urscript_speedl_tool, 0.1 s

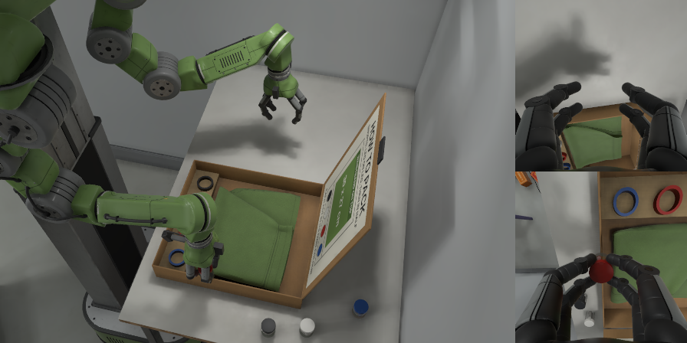R -130 1097 520, 0 100 -1, 24 1 97, 13, tips 19 -13 146, 18 15 146, -18 14 146, -18 -14 146. L 74 1040 982, 12 99 -3, 94 -12 -33, 59, tips 19 38 147, 18 -37 146, -18 -37 147, -18 37 147. Base. Camera 1220, 0 80 60, 100 0 0

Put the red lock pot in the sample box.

speedl(in_tool([0.083, 0.114, 0.002, 0.00, 0.00, 0.00]), a=5) # right
rq_move(255) # right
set_thumb([0.000, 0.010, -0.010]) # right
set_index([0.000, -0.011, -0.009]) # right
set_middle([0.000, -0.011, -0.009]) # right
set_ring([0.000, 0.010, -0.010]) # right
speedl(in_tool([0.000, 0.000, 0.000, 0.00, 0.00, 0.00]), a=5) # left
rq_move(137) # left
set_thumb([0.000, 0.000, 0.000]) # left
set_index([0.000, 0.000, 0.000]) # left
set_middle([0.000, 0.000, 0.000]) # left
set_ring([0.000, 0.000, 0.000]) # left
set_base([0.000, 0.000, 0.00])
